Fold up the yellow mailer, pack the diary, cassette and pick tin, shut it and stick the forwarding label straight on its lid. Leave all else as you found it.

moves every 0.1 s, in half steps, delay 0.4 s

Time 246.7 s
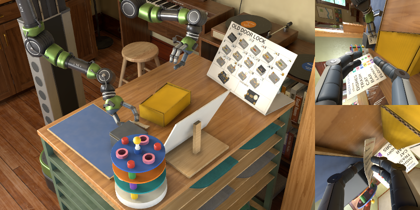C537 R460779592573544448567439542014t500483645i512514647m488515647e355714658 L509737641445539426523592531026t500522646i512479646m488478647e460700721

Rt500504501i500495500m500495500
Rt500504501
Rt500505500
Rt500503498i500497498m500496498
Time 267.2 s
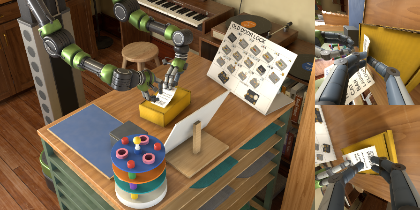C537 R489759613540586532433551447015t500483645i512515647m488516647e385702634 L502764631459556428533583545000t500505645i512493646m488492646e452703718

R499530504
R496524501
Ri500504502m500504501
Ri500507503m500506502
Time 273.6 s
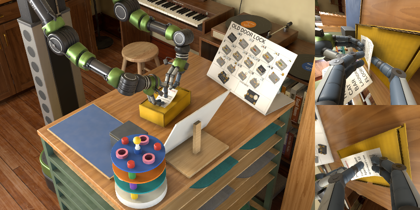C537 R493767617541586531433552446016t500483645i512517647m488516647e390699633 L503764633459557429535582546014t500516646i512485646m488486647e452703718

L510500515
Ri500507503 L512500517
L512498517
L512494517
Ri500506502 L512492517
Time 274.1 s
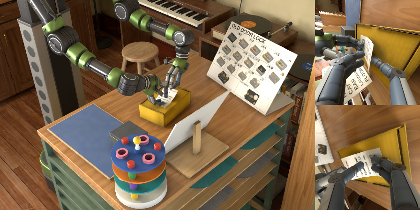C537 R493767617541586531433552446016t500483645i512516647m488516647e390699633 L503764634460557429534582546014t500516646i512485646m488486647e453703718

L510490515
hold
L503496506
L500498503
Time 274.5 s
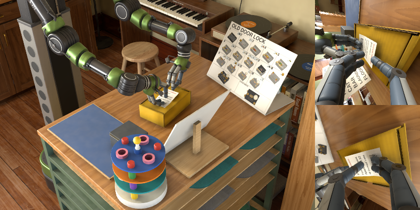C537 R493767617541586531433552446016t500483645i512516647m488516647e390699633 L505763637459557429534582546014t500516646i512485646m488486647e453703719

hold
hold
hold
R496492504 L522474527506502494500t500508500i500492500m500491500
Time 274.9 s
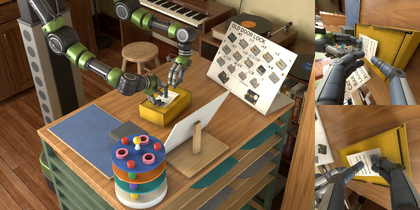C537 R493767617541586531433552446016t500483645i512516647m488516647e390699633 L506763638459557429534582546014t500516646i512485646m488486647e453703720

R494478506 L547450549511502489500t500515500i500485500m500485500
R494470506 L574434564518504484500
R494468506i500502500 L588430564524504481500
R504476516i500496499 L600430558525504480500
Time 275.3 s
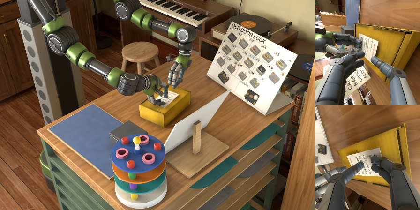C537 R493767617541586531433552446016t500483645i512516647m488516647e390699634 L507762639460558429535581547017t500518646i512484646m488484647e453703720

R516488530i500495498 L604432554527504478500
R525498541 L607436551528506477500m500499500
R527502544i500497499 L602440547527506478500
R520500534 L574456533521504484500
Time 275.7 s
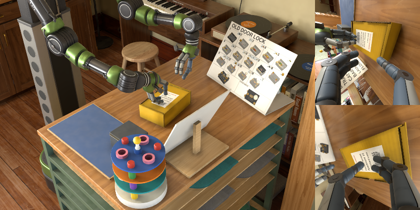C537 R493763618541586532433552446018t500483645i512521648m488516647e388701635 L520752649464569437543572554043t500531646i512471646m488471647e459701720

Ri500499500 L540474519
hold
L500494503
hold
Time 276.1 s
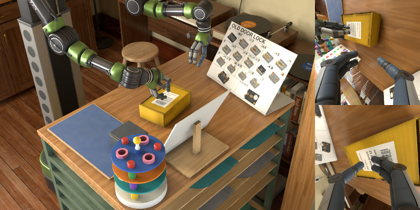C537 R498763624541586532433552446016t500483645i512516647m488516647e390701637 L537743656471581448552558562044t500531646i512470646m488470647e468694717

R497498500500502500500
hold
hold
hold
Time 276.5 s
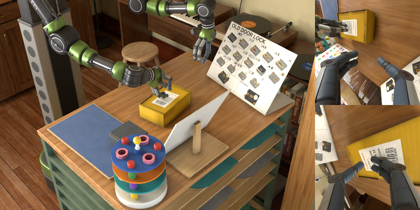C537 R498763625541586532433552446015t500483645i512516647m488516647e390701638 L539742657472582451553556563044t500531646i512470646m488470647e469693716

hold
hold
L494498500
hold
hold
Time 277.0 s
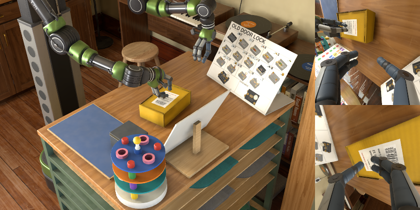C537 R498763625541586531433552447015t500483645i512516647m488516647e390701638 L539742657472582451553556563044t500531646i512470646m488470647e469693716

hold
R494512500 L524482512506502494500
R494528500 L551466525513502490500
R494544500 L575452534518504484500
R497548500 L582450539521504481500
R497536500 L584450540521504481500
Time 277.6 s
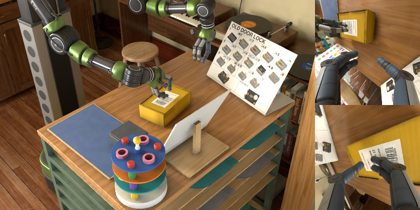C537 R498764625541586531433552447015t500483645i512516647m488516647e390701638 L539741657472583451554555564044t500531646i512470646m488470647e470693716

L584450540524504481500
Ri500507503m500506503 L585450539522504483500
R499514504i500510504m500509504 L588450539524504481500
R499496504i500512505m500511504 L590450540522504483500
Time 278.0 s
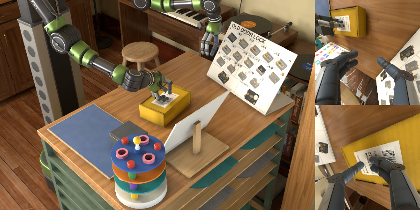C537 R498769624541586531433552447010t500483645i512510644m488511644e392699636 L552734663479589460560544567044t500531646i512470646m488470647e477686714

R499476504i500514505m500513505 L584452537521504481500
R497466506i500515505m500514505 L560464528515502487500
R499464507i500513504m500511504
R514474531i500506501m500503500 L506488508504500496500
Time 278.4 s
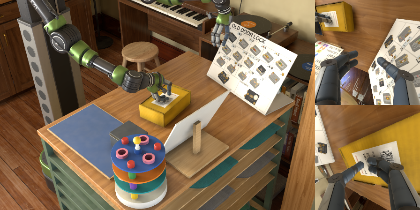C537 R498769624541586531433552447009t500483645i512508644m488509644e392699636 L566726670487595472565529571044t500531646i512470646m488470647e485677712

R532486553i500496499m500496498
R533504552i500493498m500494498
R523520534
R509536514
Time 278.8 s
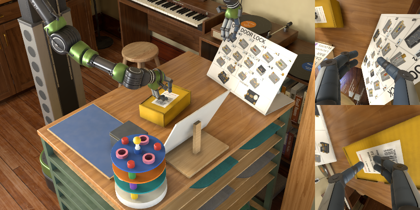C537 R499765626541586531432551447022t500483645i512523649m488522649e390701638 L574723674492597479567521572044t500531646i512470646m488470647e489671711

R500544503
R497532500
hold
R494520503i500507503m500506503
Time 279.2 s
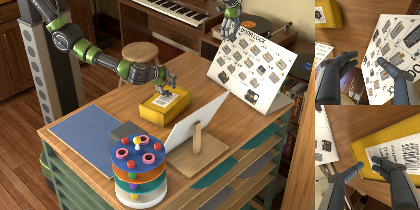C537 R503767632541586531433551447016t500483645i512517647m488517647e394699639 L574722674493598479567520572044t500531646i512470646m488470647e488671711

Ri500510504m500509504
Ri500512505m500511504
Ri500514506m500513505
Ri500516506m500514505
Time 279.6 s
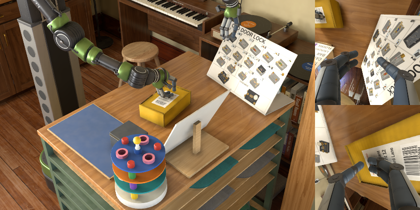C537 R503769632541586531433552447008t500483645i512508643m488509643e396697638 L573722674493598479567520572044t500531646i512470646m488470647e488671711

Ri500517506m500516506
Ri500519506m500517506
Ri500520507m500518506
Ri500521507m500519506 L503502497
Ri500522506m500520506 L504502499
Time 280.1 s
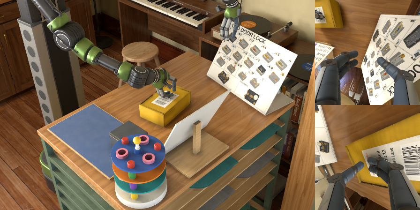C537 R503769632541586531433552447009t500483645i512509644m488509644e396697638 L573722674493598479567520572044t500531646i512470646m488470647e489671711

Ri500523506m500520506
Ri500523506m500521506
Ri500524506m500521506
Ri500525506m500522505
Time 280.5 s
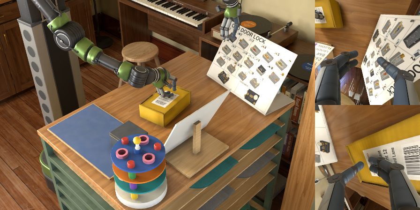C537 R504769632541586531433552447011t500483645i512511645m488511645e396697638 L574722674493598479567520572044t500531646i512470646m488470647e489670711

Ri500525506m500522505
R493514501t500493500i500533504m500530504
R493496501t500488500i500541502m500538502
R492482500i500543501m500539501
R487478499i500540500m500536500 L497498497
R480464492i500532499m500528499
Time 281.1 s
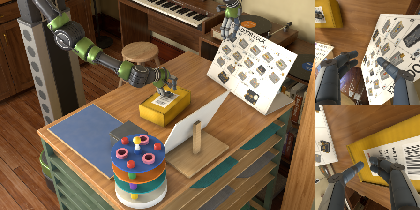C537 R504768632541586531433552447015t500482645i512514646m488514646e396697638 L574722674493598479567520572044t500531646i512470646m488470647e489670711

R470434479i500523499m500519499
R451414461i500513499m500509499
R427412443i500487501m500485501
R402436432i500475500m500477500
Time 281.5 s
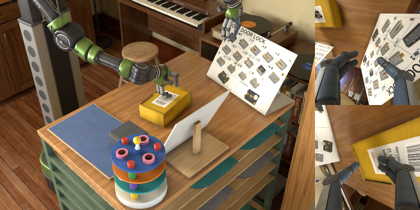C537 R504764632541586531433552447051t500472645i512539647m488540647e393699640 L575723674492598479567521572044t500531646i512470646m488470647e489671711

R385460424500502500500i500476500m500478500
R377478419i500485499
R373486418499502499500
R373490418499502499500
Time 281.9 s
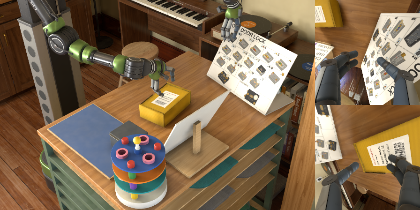C537 R496752626541586531433552447058t500471645i512548647m488545647e384704640 L574723673492598479567520572044t500531646i512470646m488470647e489671711

R373490418
R375490419500502500500i500499500
R375490419
R375490419500502500500
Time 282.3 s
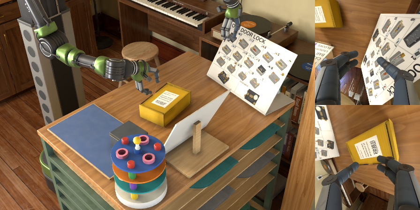C537 R478748613542586530432552448041t500471645i512529647m488529647e372709640 L574722674492598479567520572044t500531646i512470646m488470647e489671711

R375490419500502500500
R375490417
R376490418500502500500
R376490418
